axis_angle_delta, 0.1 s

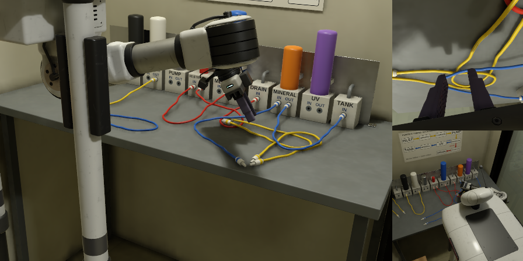R 636 -251 73, 18 -49 -86, 94 33 1, 30. Base. Camera -470 -717 479, 81 46 -36, 51 -86 4

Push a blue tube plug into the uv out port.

position: -5.5 -0.6 0.0; rotation: 0.03 0.03 -1.00 17.4
